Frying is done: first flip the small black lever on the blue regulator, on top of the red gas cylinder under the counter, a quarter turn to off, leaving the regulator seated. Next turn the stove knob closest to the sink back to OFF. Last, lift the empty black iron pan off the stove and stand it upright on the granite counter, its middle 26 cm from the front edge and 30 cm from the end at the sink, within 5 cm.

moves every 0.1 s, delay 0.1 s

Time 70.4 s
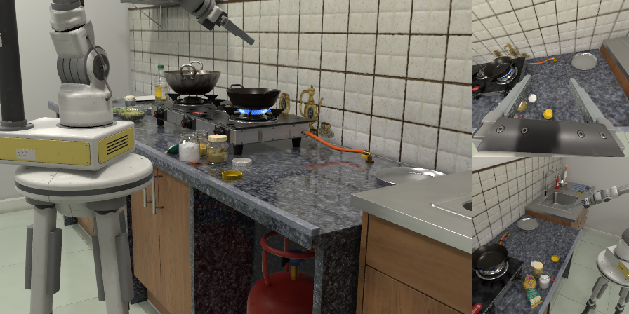C514 R505509636568550553547527416080e399441557

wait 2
R501501500
R502503501501501501500
R504505502502503502500
R505507503502504504500
R508509500502504504500
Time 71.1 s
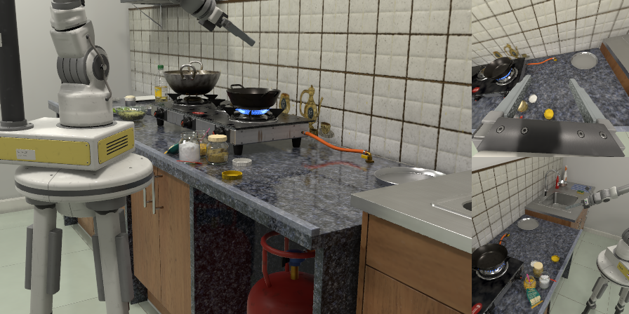C514 R506510636568550553545528415080e399440560

R511510494503506504500e504494521
R514511487503508503500e501493528
R516513484502509504500e503494529
R518516480503510505500e508495528
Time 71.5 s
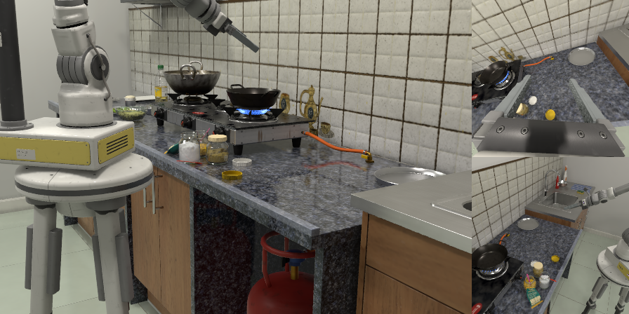C514 R510514634570552549536534413080e401438568

R519520478503511506500e512496529
R519523475504511507500e516497530
R520527472505512508500e521499530
R519530468506513509500
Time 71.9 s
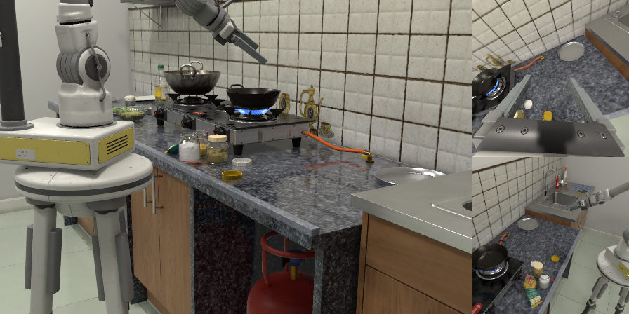C514 R518522626572556541520540411080e405436580

R517534465507514511500
R515538463508515512500e535504520
R512542461510516512500e540506515
R509544458511517513500e543509508
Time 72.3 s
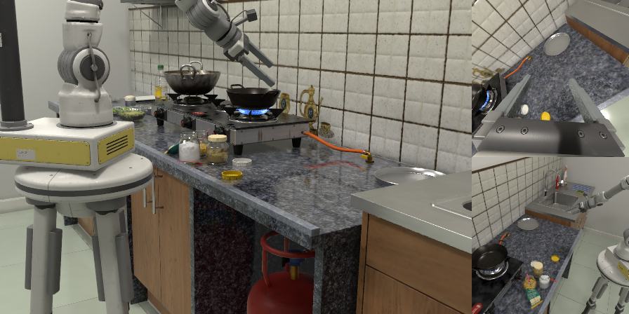C514 R524535612570563534497550413080e417437590

R505545458512516513500e543511501
R501546458514517514500e545514495
R497547458516518514500e544516488
R493546460517518514500e542518482
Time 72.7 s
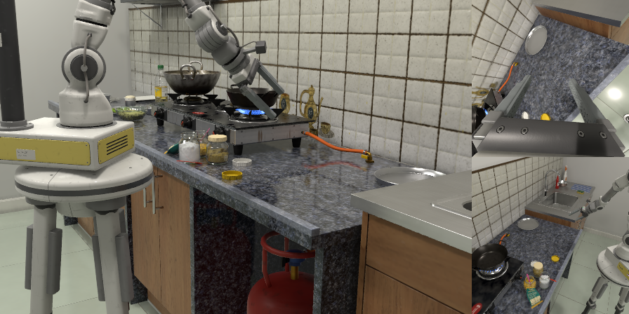C514 R527551598566569529472559425080e435441591

R489545462517518514500e540520476
R487542465518518513500e535520472
R484540468518518512500e532521468
R483537471518518511500e527522466
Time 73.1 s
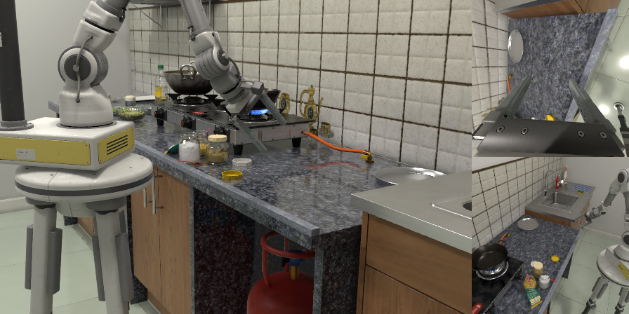C514 R523572580559574531440566455080e451449582

R483533474518517510500e522522464
R483529478518516509500e517522464
R484525482517515508500e512521465
R485521485516514507500e509519467
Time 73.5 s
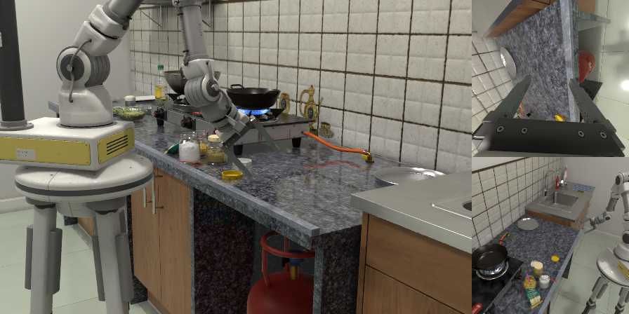C514 R516585570557574537424564489080e461458567

R486518487514512505500e506518469
R488515489513511504500e504516473
R490513492511509504500e502514477
R492509494509507503500e500511482
